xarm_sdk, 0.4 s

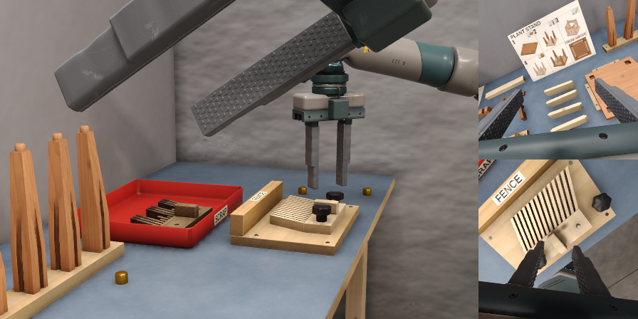R 687 -312 100, 0 0 -100, -58 -81 0, 50. L 436 508 350, 81 20 -55, 8 -97 -24, 128. Base. Camera 185 825 397, 51 -83 -20, -85 -52 0
right.set_servo_cartesian([686.7, -312.5, 99.7, 179.9, 0.2, -35.7])
right.set_gripper_position(333)
left.set_servo_cartesian([436.4, 507.8, 350.5, -156.1, -53.0, -15.0])
left.set_gripper_position(850)
base.move(0.0, 0.0, 0.0)

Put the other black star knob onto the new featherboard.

right.set_servo_cartesian([702.5, -368.0, 95.4, 179.9, 0.4, 18.0])
right.set_gripper_position(353)
left.set_servo_cartesian([436.4, 507.8, 350.4, -156.0, -53.0, -15.1])
base.move(-0.1, 0.0, 0.0)
